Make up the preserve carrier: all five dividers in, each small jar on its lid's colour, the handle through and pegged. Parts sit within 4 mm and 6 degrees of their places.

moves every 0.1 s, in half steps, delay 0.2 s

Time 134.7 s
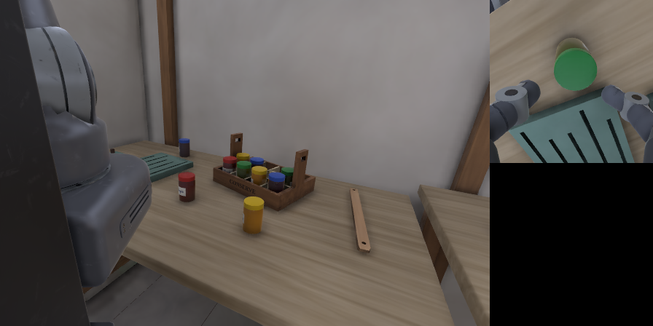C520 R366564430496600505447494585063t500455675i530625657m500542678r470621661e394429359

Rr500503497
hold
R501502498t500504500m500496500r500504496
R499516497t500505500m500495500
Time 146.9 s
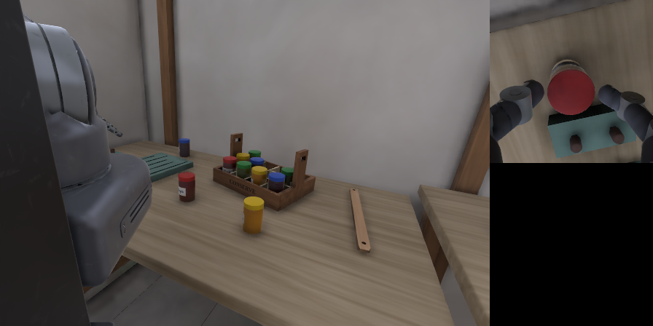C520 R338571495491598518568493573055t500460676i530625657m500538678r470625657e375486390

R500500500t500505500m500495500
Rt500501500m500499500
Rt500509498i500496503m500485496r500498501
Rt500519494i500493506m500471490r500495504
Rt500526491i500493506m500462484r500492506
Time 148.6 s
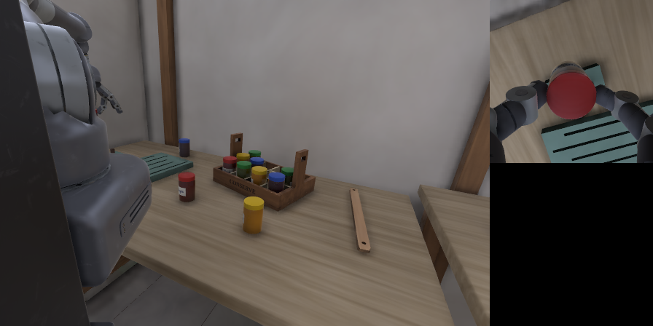C520 R350536493492598519577493564042t500466675i530598675m500532677r470599674e378466384

R605466486500512500500
R609478484498512499500
R609486484499510497500
R609494484499510497500
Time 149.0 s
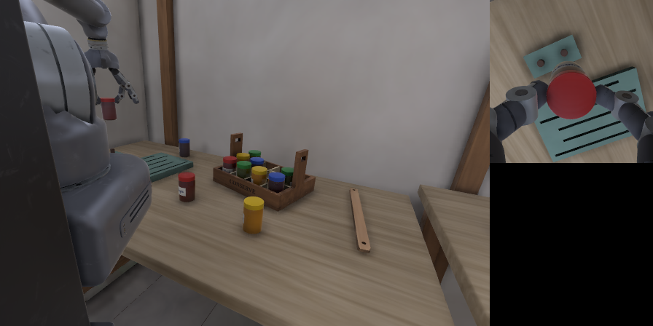C520 R368526490494598520582494557042t500466675i530595676m500532677r470595676e381453378

R609498484498512499500
R611498485498512499500e524478497
R609498484500512500500e523482498
R608498483500512500500
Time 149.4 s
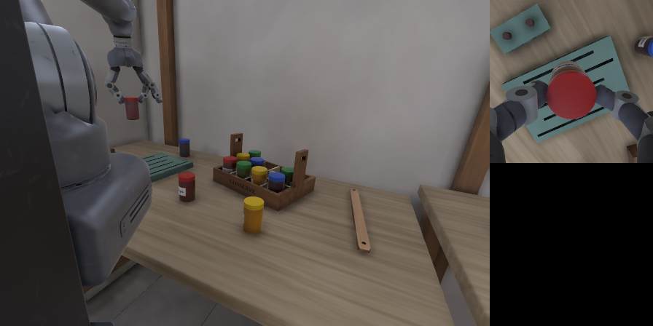C520 R392524487496598520586494550042t500466675i530595676m500532677r470595676e388445375

R609498484499512497500
R611498485499510497500
R609498484500510500500
R609498484500512500500
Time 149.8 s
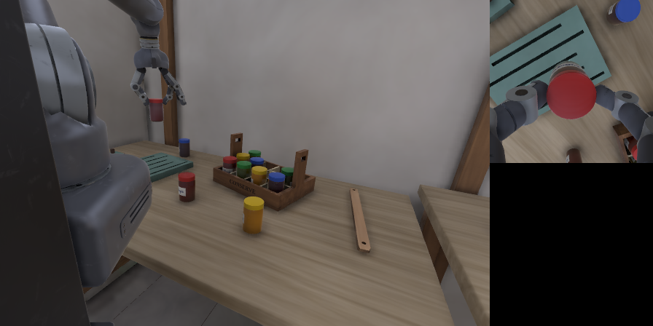C520 R420524483498598520591494541042t500466675i530595676m500532677r470595676e394440375

R609498484500512500500e532496517
R608500483498512499500
R609500484499512497500
R609498484501512498500
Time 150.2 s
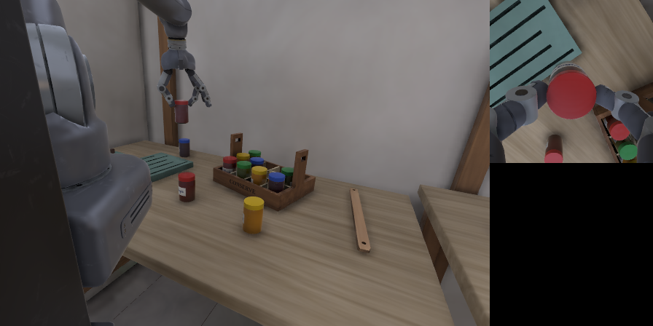C520 R445524479499598520594494533042t500466675i530595676m500532677r470595676e402438378

R609498484500510500500
R609500484500510500500
R609500484501512498500
R608502483501512498500e546514528
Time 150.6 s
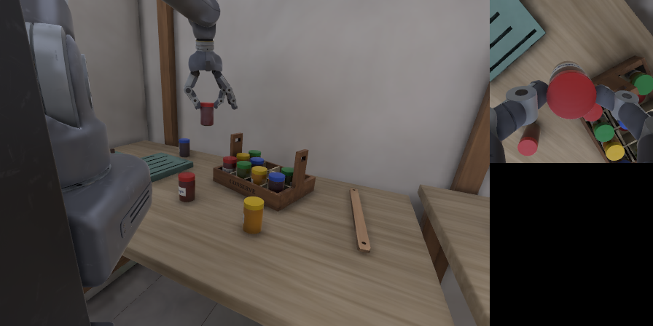C520 R469524475501598520597494525042t500466675i530595676m500532677r470595676e412437382

R608506483500512500500
R608514485500512500500
R608520485501512498500
R602530484501512498500
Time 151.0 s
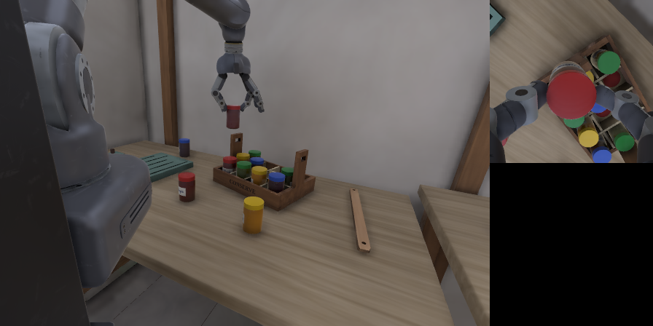C520 R493525472503598520598494516042t500466675i530595676m500532677r470595676e424440388

R596542485500510500500
R580560488500510500500e546540533
R563572489501512498500
R533562493501508498500
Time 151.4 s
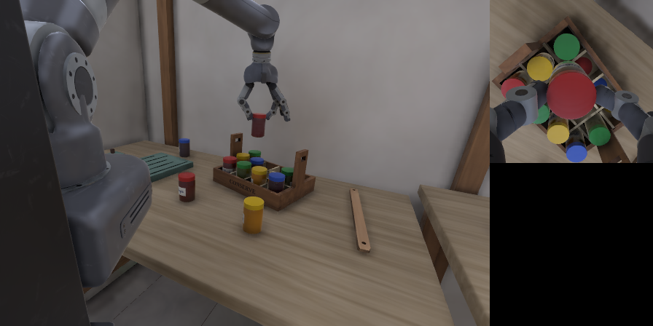C520 R516532468504598519599494508042t500466675i530595676m500532677r470595676e437446395

R512544496501504498500
R500522500
R497506501501502498500
hold
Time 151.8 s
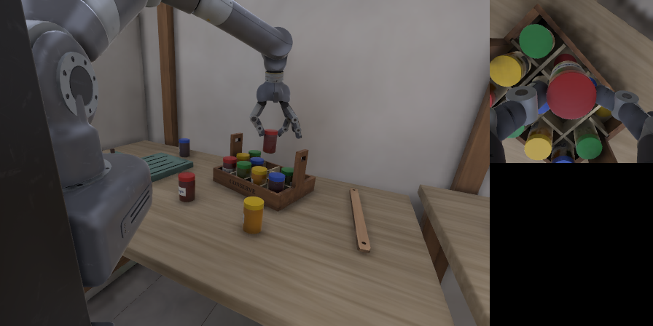C520 R525545467505598519600494502042t500466675i530595676m500532677r470595676e443453400

hold
hold
R500518500
R500538500
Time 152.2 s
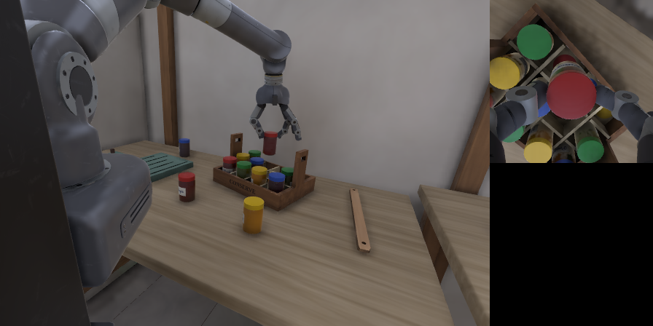C520 R525547467506598519600493501042t500466675i530595676m500532677r470595676e442453400

R500558500
R497568501
R498566499500500500500
R501554498e503530517
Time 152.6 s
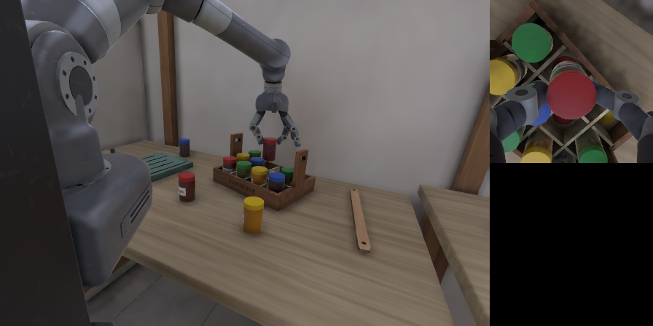C520 R525555467506598519600493501042t500466675i530595676m500532677r470595676e443456402

R501538498
R498524499
R498510499
R500504500
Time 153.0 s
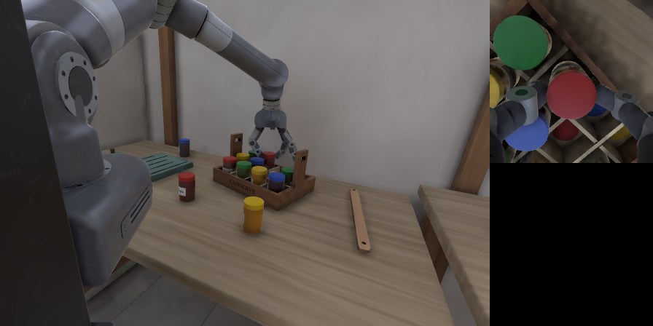C520 R525567467506598519600493501042t500466675i530595676m500532677r470595676e444462405

R500502500
R500500500
hold
hold
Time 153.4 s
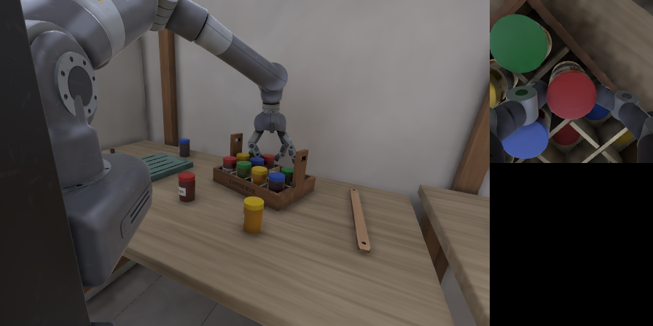C520 R525569467506598519600493501042t500466675i530595676m500532677r470595676e444463405

R500500500500496500500t500513497m500480495
R500500500500492500500t500499500m500499500
Rt500498500m500501500
R498498499t500497500m500502500
R498484499t500497500m500503500
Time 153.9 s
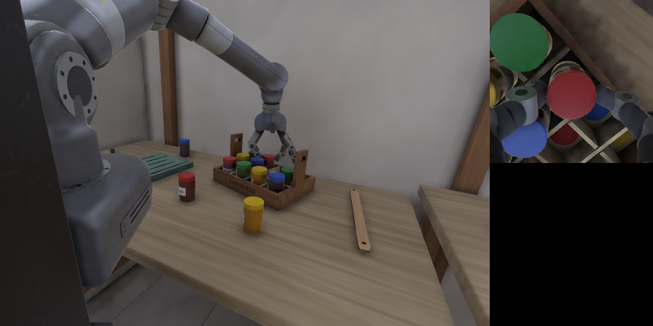C520 R525569467506598519600493504044t500465676i530595676m500532678r470595676e444463405

R500462500t500492500i500509496m500507500r500508496
R496434502502500501500i500517491m500509500r500517491
R491412506i500521487m500506500r500517491
R478402514503500499500i500518487r500516490
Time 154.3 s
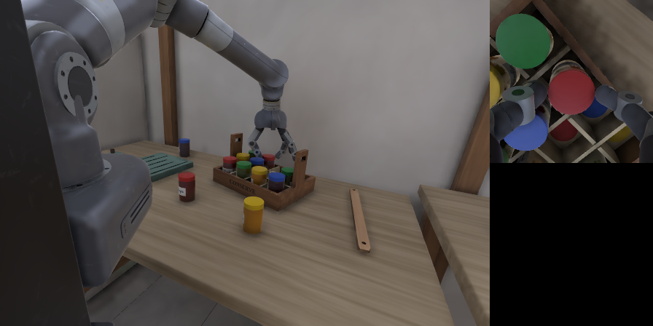C520 R525565467506598519600493505052t500461676i530596676m500536678r470596676e444460404

R463408523504500501500i500512491r500514489e469462477
R442424533504500501500i500509493r500511491e461474483
R427442545504500501500i500506495r500508493e454482486
R416464550504500501500e452492492
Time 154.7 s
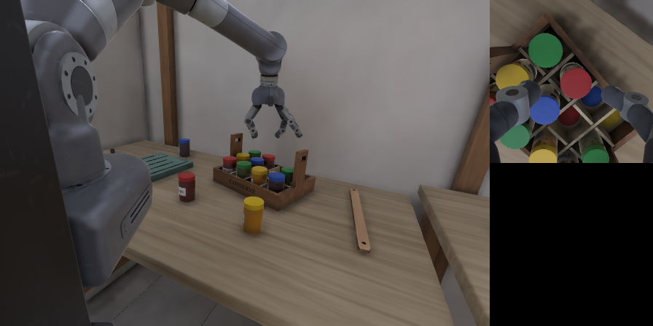C520 R520545470506597522600493505063t500456676i530619662m500542678r470616664e439451399

R411484554
R410502556504500501500i500503497
R409512557
R409518555504500501500
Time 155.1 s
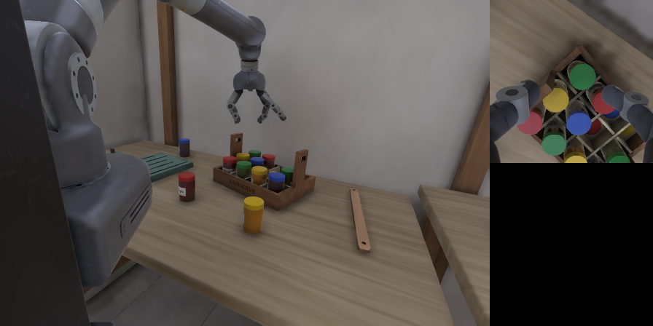C520 R502536481505597525600493504063t500456676i530622660m500542678r470624657e429449397

R410524553506500502500
R410526553506500502500
R414526553504500501500e456534509
R413530552504500501500
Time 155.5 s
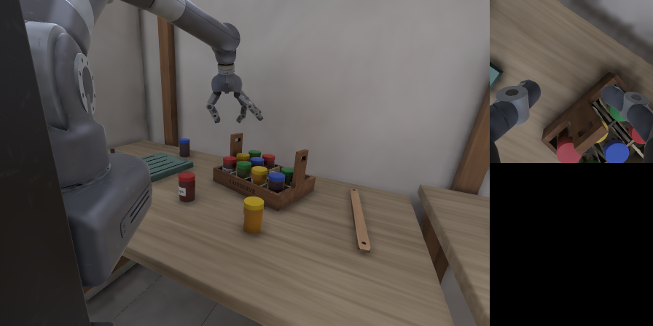C520 R482540493505596528600494503063t500456676i530622659m500542678r470624657e419453398

R411532554506500499500
R411530554507500500500
R414532553
R415538552504500501500
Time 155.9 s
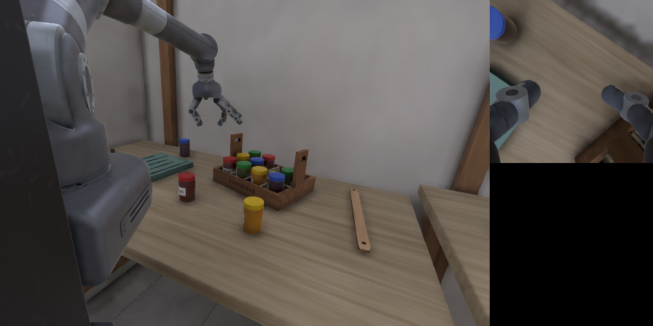C520 R462546505505595531600493503063t500456676i530622659m500542678r470624657e410461400

R416542550507500500500
R421548546
R433550540506500502500e481556514
R458548527
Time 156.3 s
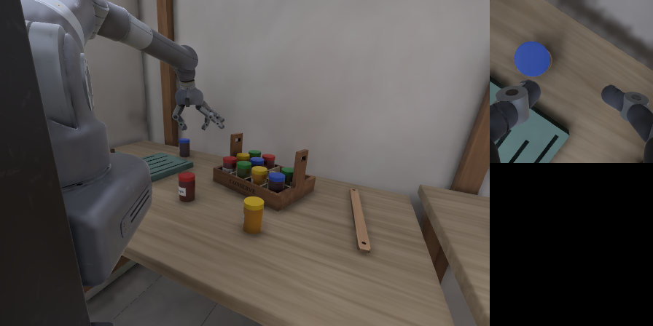C520 R446553516505594534600493503063t500456676i530622659m500542678r470624657e404471403

R478536514
R492518504
hold
hold
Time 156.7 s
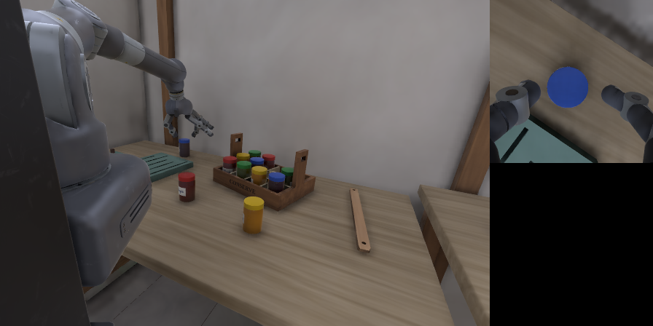C520 R433565524505593537600494502063t500456676i530622659m500542678r470624657e402481405

hold
hold
R499516502501500498500t500504500i500502498m500496500
R499532502t500505500m500495500
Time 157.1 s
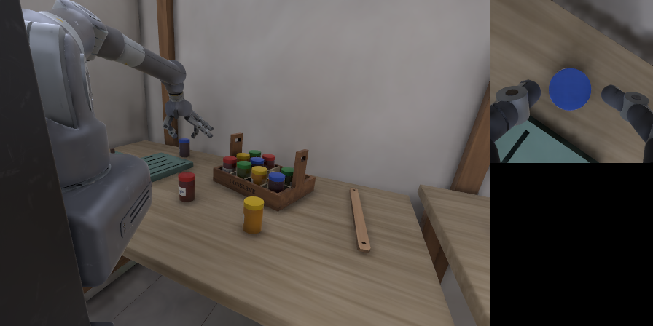C520 R432565524505593537600494502063t500456676i530622659m500542678r470624657e402482405

R499534502m500495500
R502522501502500501500t500505500i500503497m500495500
Rt500505500m500495500
Rt500505500m500495500
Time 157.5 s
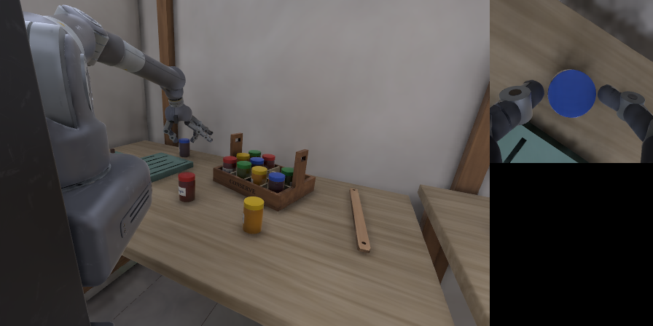C520 R432571524505593538600493502055t500460676i530621660m500538678r470624657e401484406

Rt500505500m500495500
R500500500t500505500m500499500
Rt500504499i500503497m500492498r500499501
Rt500513496i500500499m500477493r500495504
Rt500522493i500496503m500464487r500493506
R500496500t500524492i500494505m500462485r500492506
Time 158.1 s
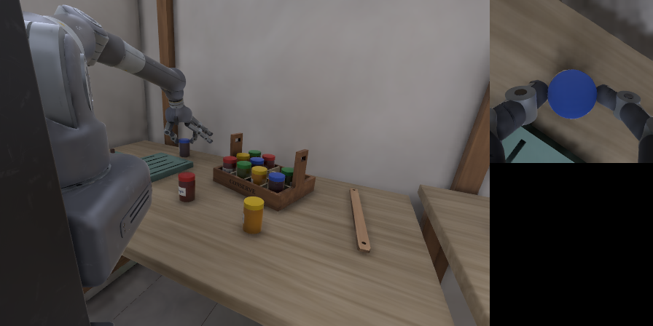C520 R432572524505592538600494502046t500465676i530621661m500534678r470624657e401484406

R500482500t500525492i500495504m500462485r500492506
R501460498i500496503r500492506
R503428495i500496502r500492505
R508406491i500497502r500492505
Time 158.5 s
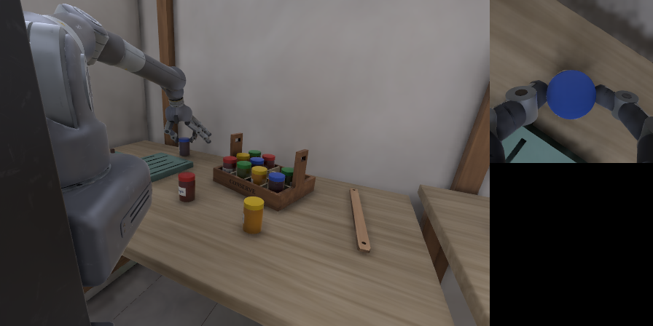C520 R432570524505592538600494502043t500466675i530612667m500532678r470615664e401484406

R519396486i500498501r500492505
R529396481i500495503r500492505e507448483
R542402473i500495503r500492504
R552412465i500495503r500492504
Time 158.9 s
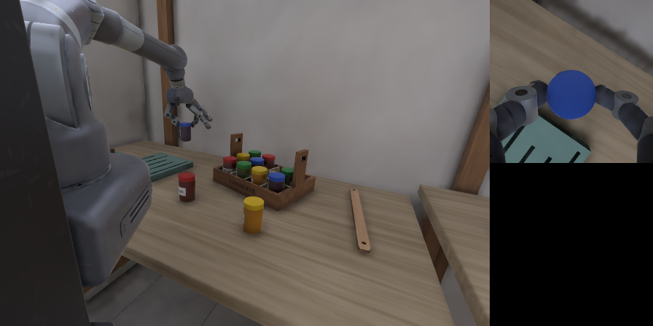C520 R435552522505592538600494502043t500466675i530609670m500532678r470607670e402473403

R566424458i500496502r500493504
R578438451498502499500
R584454445
R585464444i500497501
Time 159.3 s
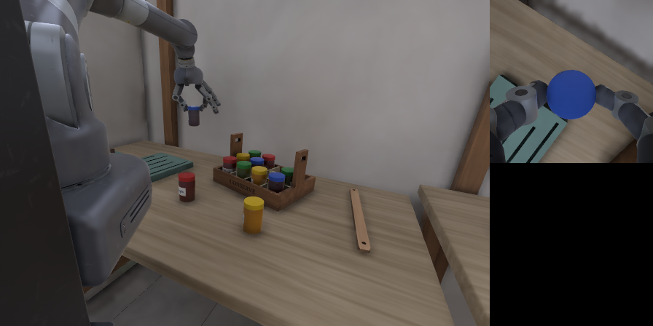C520 R448531513505592538600494502043t500466675i530602673m500532678r470597675e404460398

R589476442e525460481
R590486440i500497501e527466484
R590494440i500496502e533468486
R593496439e537470488
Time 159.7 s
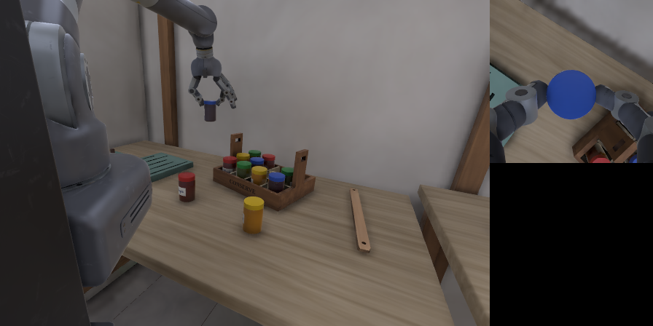C520 R465525502506592538600493502043t500466675i530599675m500532678r470595677e410449392

R593498439e538474489
R590498440
R590500440500502500500
R592500441
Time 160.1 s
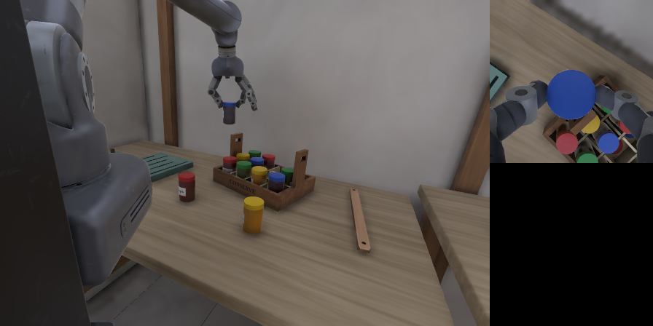C520 R488524487506592538600493502043t500466675i530595676m500532678r470595677e418442389

R593502439
R590506440
R589514442e549498502
R589522442e550504504
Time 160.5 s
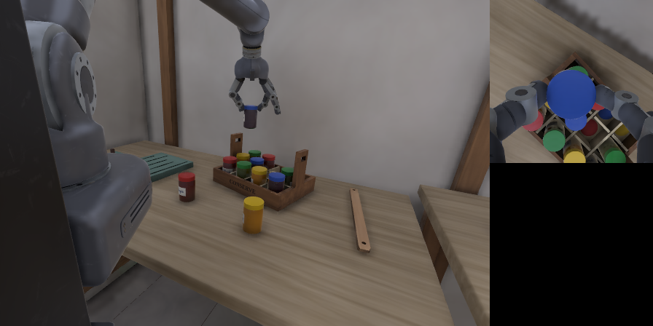C520 R508525474506592538600493501043t500466675i530595676m500532678r470595677e429438387

R586532442e553506507
R581542446
R568560456500502500500
R551572467
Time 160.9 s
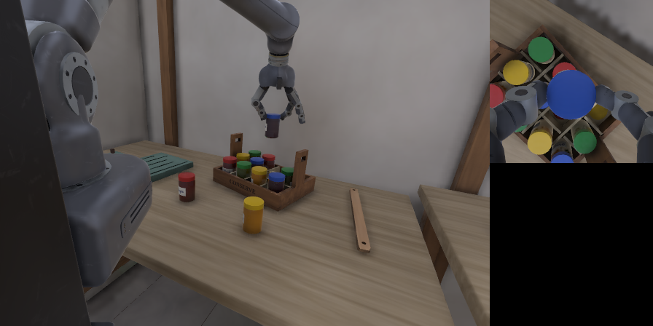C520 R528531461506592538600494501043t500466675i530595676m500532678r470595677e440438388

R528562480
R510544492
R499520497
hold
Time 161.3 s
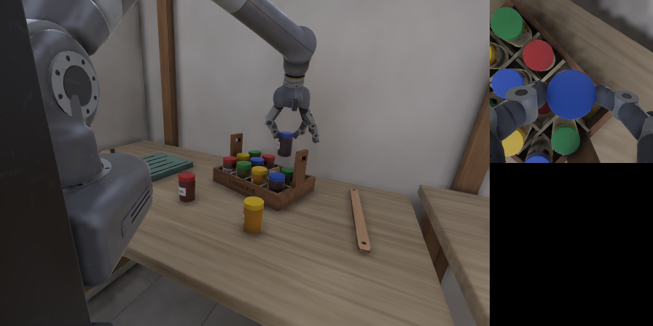C520 R537545455505592538600494500043t500466675i530595676m500532678r470595677e450442391

hold
R500498500
hold
R500510500
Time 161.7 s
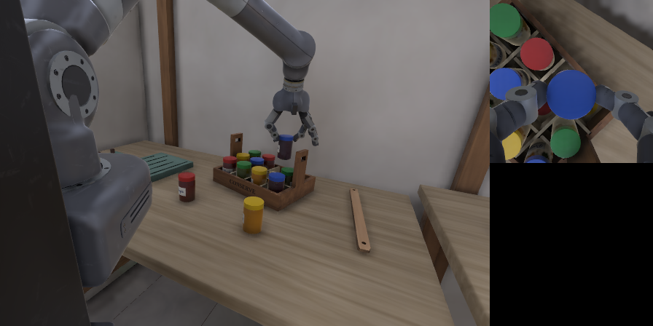C520 R537546455506592538600494500043t500466675i530595676m500532678r470595677e451443392

R501526498
R500548500
R500564500e507530522
R498568499
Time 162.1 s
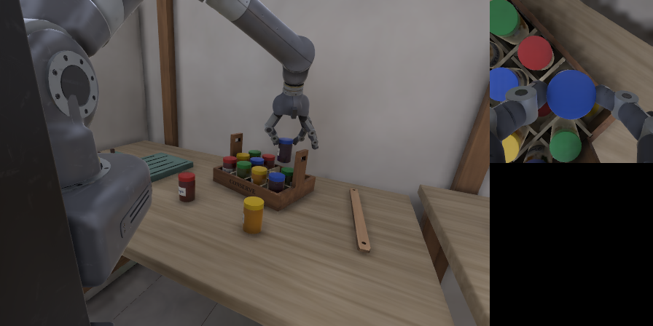C520 R538549455506592538600494500043t500466675i530595676m500532678r470595677e451444393

R500562500
R500546500
R501530498
R498516499
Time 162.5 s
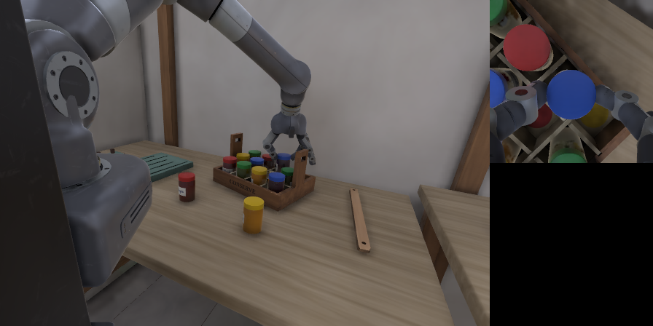C520 R538565455506592538600494500043t500466675i530595676m500532678r470595677e454451397

R499508497
R501504498
hold
hold
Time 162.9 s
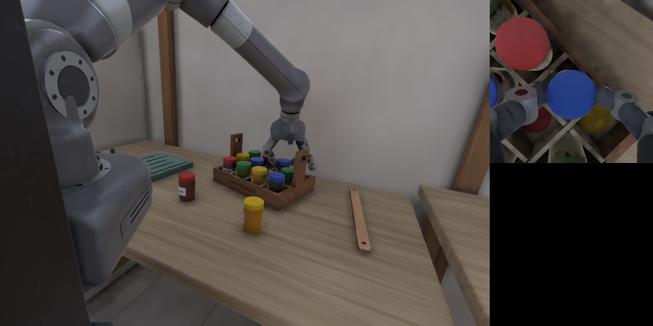C520 R537569455506592538600494500043t500466675i530595676m500532678r470595677e455453398

hold
R498502499500496500500t500513497m500480495
R500502500500494500500t500499500m500499500
R500502500500496500500t500498500m500501500
R499500502t500497500m500502500
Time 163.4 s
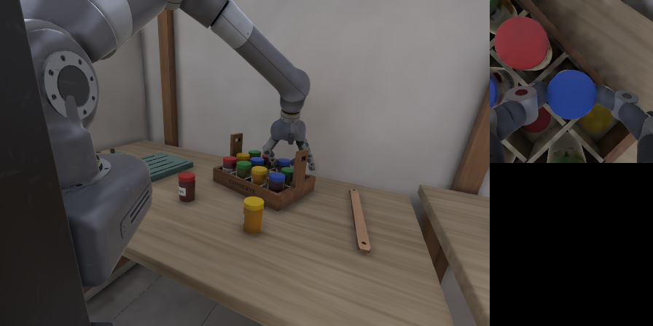C520 R538569455506592538600493501043t500466675i530595676m500532678r470595677e455453398

R497484501t500496500m500502500
R497464501t500492500i500508496m500507500r500509496
R491440496496500499500i500517491m500509499r500517491
R478432490491500499500i500518489r500521487
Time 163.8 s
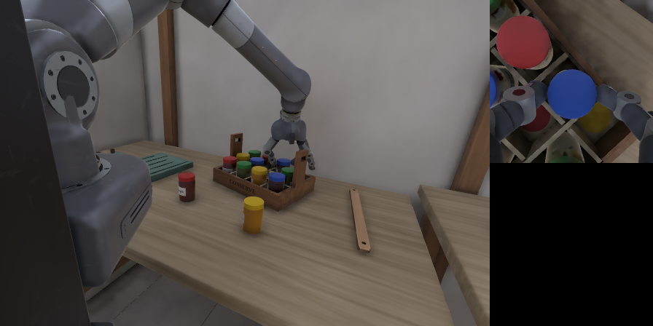C520 R538568455505592538600493503049t500463676i530595676m500535678r470595677e456453398

R454452479490500501500i500515490m500503500r500517488
R430480468490500501500i500510492r500514489e439470484
R413498461488500499500i500511491
R402508459486500500500i500508493r500506495
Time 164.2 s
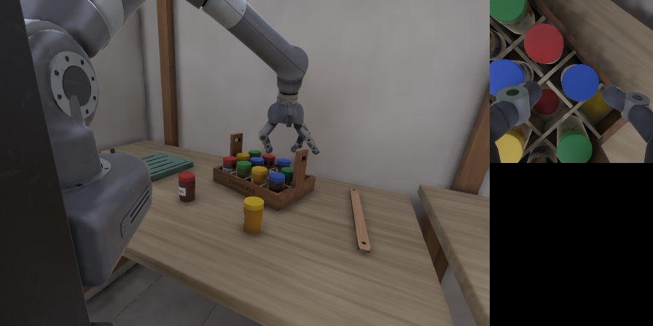C520 R532556452505594534600493503063t500456676i530613667m500543677r470615665e448445393

R400510455486500500500i500506495
R401510454486500500500
R399510453486500500500e421484471
R398512454486500500500
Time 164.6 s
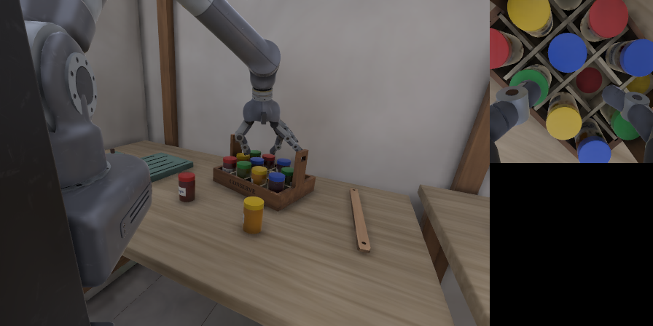C520 R514556444506596527600493504063t500456676i530623658m500543678r470624658e432438388

R398512454484500499500
R400510455484500499500
R398510454486500500500
R398510454486500500500
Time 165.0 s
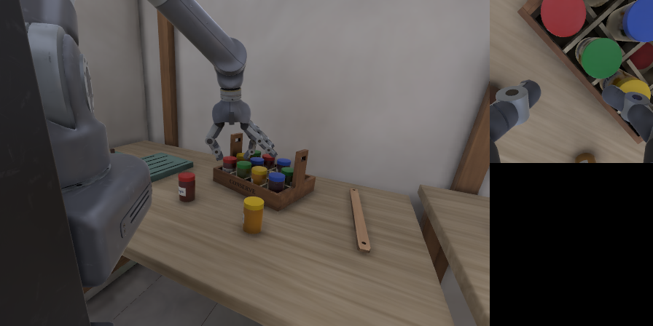C520 R492559434506598517600493504063t500456676i530625657m500543678r470624657e415435380

R404512456486500500500e427506461
R411516460486500500500e433512467
R437522472490500501500e456514483
R465524484493500500500
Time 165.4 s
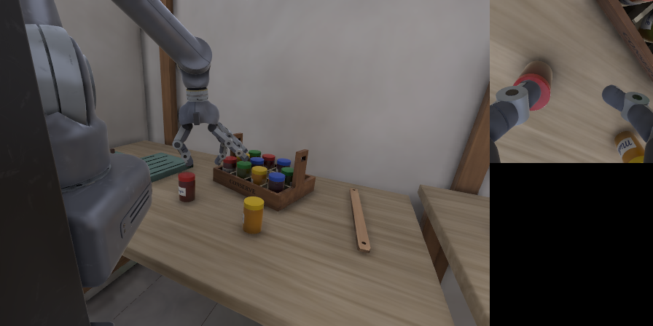C520 R468561423507600506600492504063t500456676i530625657m500543678r470624657e399434371

R487516494
hold
hold
R500500500
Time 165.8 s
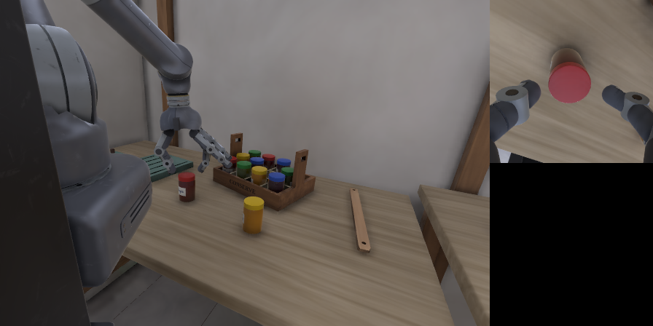C520 R458565419508600501600492505063t500456676i530625657m500543678r470624657e392437369

R500504500499500502500t500504500m500496500
R500518500t500505500m500495500
R500532500m500495500
R500530500t500505500m500495500
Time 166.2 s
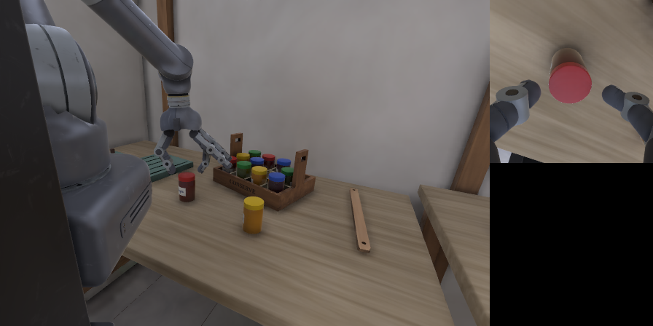C520 R458566418507600500600493505063t500456676i530625657m500542678r470624657e392437369

R500520500t500505500m500495500
Rm500495500
R500502500t500505500m500495500
Rt500505500m500495500
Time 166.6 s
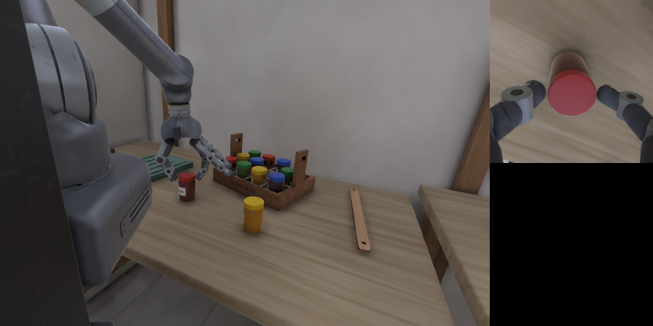C520 R458572418507600500600493505051t500462676i530625657m500536678r470624657e393439373

R500500500t500499500m500499500
Rt500508498i500497503m500485496r500498501
Rt500518495i500493506m500472490r500495504
Rt500526492i500493506m500462485r500493506
R500496500i500492506m500464486r500492506
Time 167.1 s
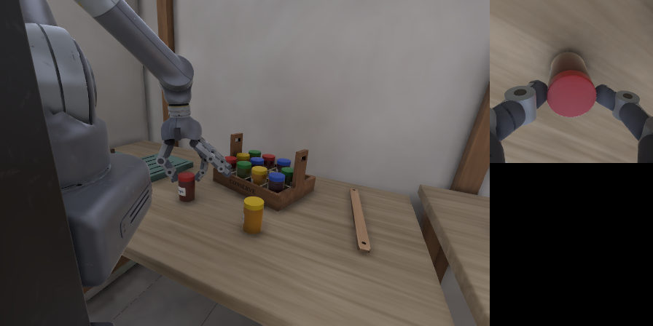C520 R458572418507600500600493505044t500465676i530624658m500532678r470623658e393439373

R500482500t500526491i500492506m500463485r500492506
R503464502i500492506r500492506
R516438506i500492505r500492505
R531418511i500492505r500492505
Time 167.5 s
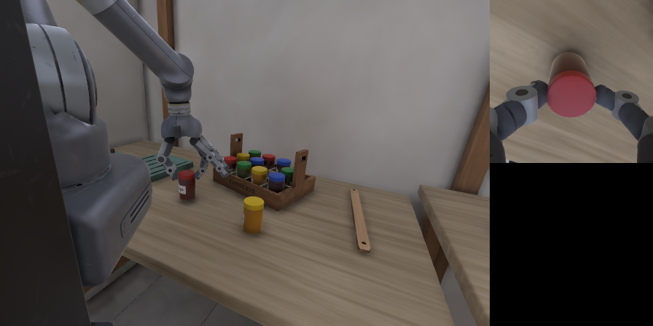C520 R458570419507600500600493505042t500466676i530615665m500532677r470615665e393439372

R552418520i500492505r500492505
R571430528499500502500t500525492i500492505r500492505
R586444533i500493504r500492505
R593456533500502500500e551506543
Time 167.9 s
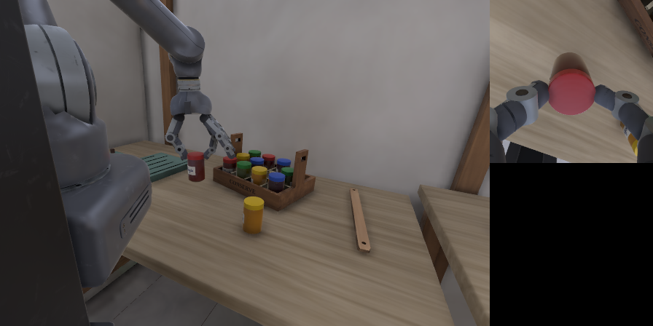C520 R467553422507600501600493505042t500466675i530605672m500532677r470605671e397433367

R595466534e552514551
R596474537e559518551
R597480538i500498501e565522550
R600482537
